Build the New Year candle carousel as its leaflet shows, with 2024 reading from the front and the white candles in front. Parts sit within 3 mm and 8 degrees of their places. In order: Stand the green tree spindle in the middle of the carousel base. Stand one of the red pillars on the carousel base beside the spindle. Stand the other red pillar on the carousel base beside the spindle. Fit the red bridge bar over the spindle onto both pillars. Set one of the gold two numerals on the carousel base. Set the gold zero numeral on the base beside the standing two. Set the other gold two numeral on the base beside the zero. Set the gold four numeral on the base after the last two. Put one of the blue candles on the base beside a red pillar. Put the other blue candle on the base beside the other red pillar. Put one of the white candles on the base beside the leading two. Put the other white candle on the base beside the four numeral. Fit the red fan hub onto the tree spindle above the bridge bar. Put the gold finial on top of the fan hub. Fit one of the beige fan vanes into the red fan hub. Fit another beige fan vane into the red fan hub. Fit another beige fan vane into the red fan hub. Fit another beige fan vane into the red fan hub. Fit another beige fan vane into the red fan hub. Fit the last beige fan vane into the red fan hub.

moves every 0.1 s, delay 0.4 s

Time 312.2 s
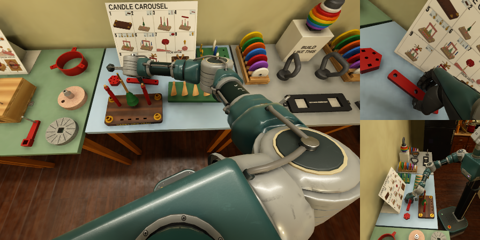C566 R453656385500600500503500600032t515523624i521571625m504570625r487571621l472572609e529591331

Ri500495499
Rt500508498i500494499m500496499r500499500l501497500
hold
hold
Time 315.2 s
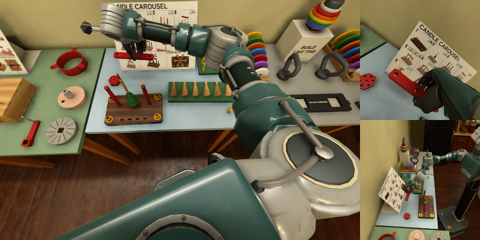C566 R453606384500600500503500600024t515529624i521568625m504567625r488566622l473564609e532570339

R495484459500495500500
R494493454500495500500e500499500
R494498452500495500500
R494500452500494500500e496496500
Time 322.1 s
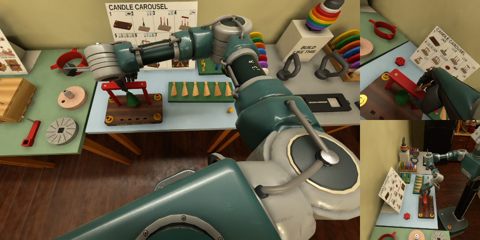C566 R448616345497600498487501599033t515523624i521572625m504571625r487571621l473570609e533567339

hold
R500494499i500501500
R500487499
R499475499
R499465499e497482502
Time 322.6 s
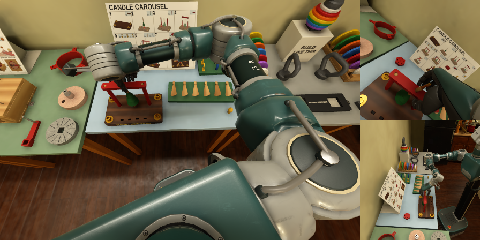C566 R448616345497600498487501599034t515522624i521571625m504572625r487572621l473574609e533567339

R499460498e497478502
R499460498e499478502
R499470499
R500481499
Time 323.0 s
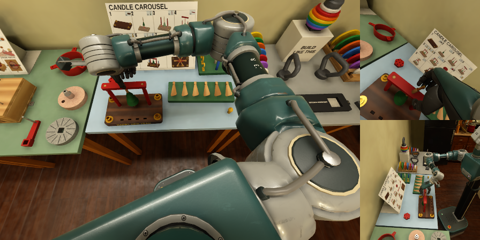C566 R448607345497600498487501599035t515522624i521572625m504572625r487572621l473574609e533563340

R500491499
hold
hold
hold
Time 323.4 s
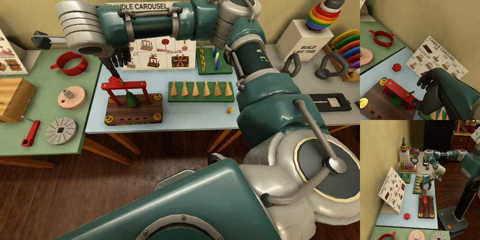C566 R448593345497600498487501599035t515522624i521572625m504572625r487572621l473574609e532556341

R499499499
hold
Re499503500
Re499507500
Re498510500
Re498508500
Re499506499
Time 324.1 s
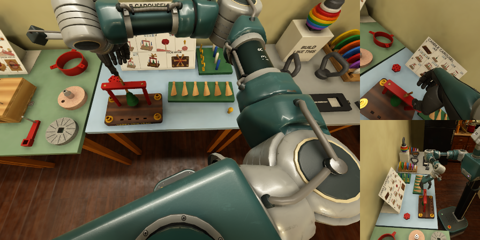C566 R447593345497600498487501599035t515522624i521572625m504572625r487572621l473574609e532555340

Re499505499
Re499509499
Re498512499
Re498509499
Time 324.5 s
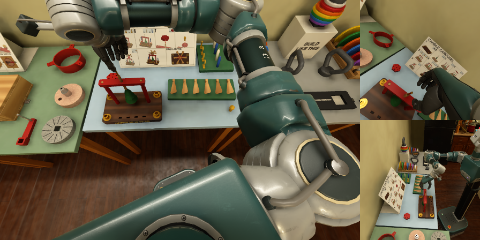C566 R447586345497600498487502599035t515522624i521572625m504572625r487572621l473574609e531552340

R499500499
hold
hold
R500501498
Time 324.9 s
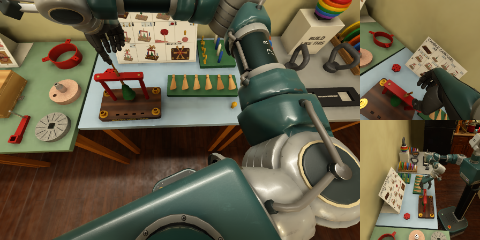C566 R447577345496600498487502599035t515522624i521572625m504572625r487572621l473574609e531546340

hold
hold
hold
Rt500498501i500502501m500499499
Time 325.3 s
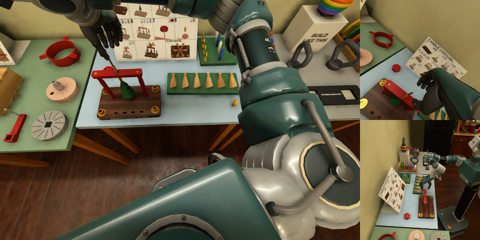C566 R448576345496600498487502599035t515522624i521572625m504572625r487572621l473574609e531546340

Rt500490502i499511502m501490494r501494497l500499500
Rt500479501i497522501m501478478r501478485l503485495
Rt500472499i495528498m502475460r502469465l506470481
Rt500476497i495521496m502485460r502478456l506468459
Rr501491467l502482461
Rm500499490r501499484
Rm500499496r500500496l501501490
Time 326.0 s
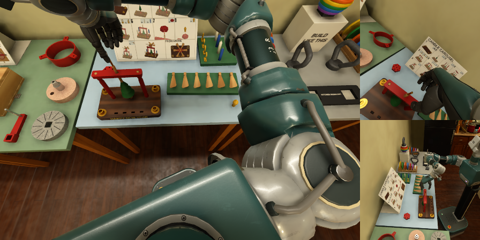C566 R448576345496600498487502599049t515507626i519590627m504553609r488555611l475563606e531546340

Ri500500501r500500495
R502500500500501499500t500506501i500495500l500501497
R505500502500503499500t500511501i500489500e504497500
R512499507501507500500t500513501i500487500e510488499
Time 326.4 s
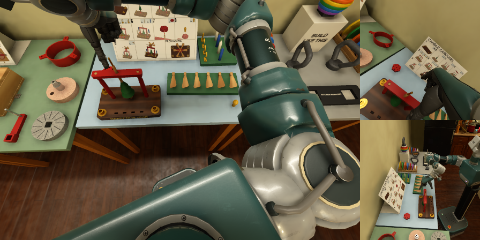C566 R448576345496600498487502599069t515488623i515602625m506544575r490540570l479538562e531546340

R520499513501512500500t500513500i500487500e517479498
R529499518501517499500t500512500i500487500e523474497
R535499521500520499500t500512500i500488500e524469494
R537499523500521499500t500512500i500488500e525468492
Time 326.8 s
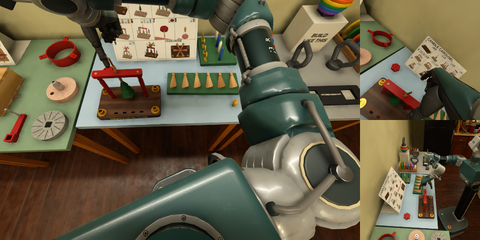C566 R449576346497600498490502599056t515497624i515593625m506543574r490540566l479539559e533544340

R538499524500522499500t500511500i500488500e523474492
R537499524501522499500t500509500i500488500e520479492
R537500524501522499500t500509500i500495500e518485493
R537499524500522499500t500510500i500495500e516486493
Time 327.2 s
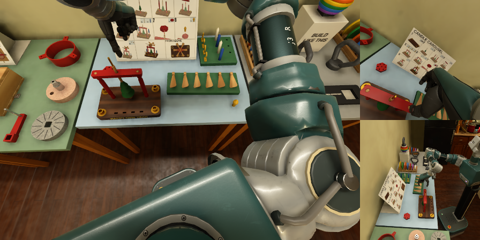C566 R462576354497600499515501599033t515512624i515577625m506543574r490540566l479539559e542531338

R538499524500522499500t500500499e514489494
R538502525501522499500t500503499i501491499m500500499r500501498l500500499e512490494
R537509524501522499500t500502500i500499500m500501500r500501500l501500500e510498497
R537518524500522499500m500500501l500500501e510506500
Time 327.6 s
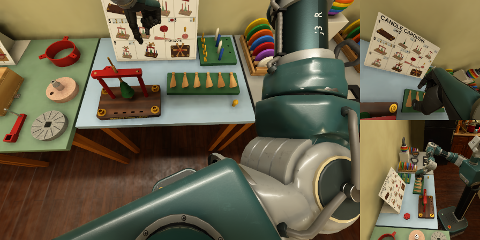C566 R477576365497600500545501590015t515524625i515566625m506543574r490540566l479539559e550524335

R538527524500522499500t500503500m500500501r500500501
R538534524500522499500t500501500i500498500
R538537524500522499500t500505499i501493498m500500498r500500498l501500498
R537538524500522499500t500501500i500499500m500500499r500500499l501500500
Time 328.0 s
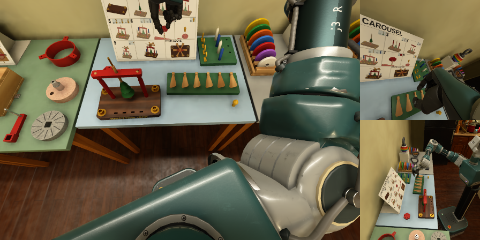C566 R495579377498600501573501568009t515528624i516561625m506544574r490541566l479539559e555523333

R537538524500522499500t499501500i499503500m500500501
R537538523500522499500t500500501m500500501r500500501e499521505
R538538524501522499500e497522505
R535536522501520500500e494523506
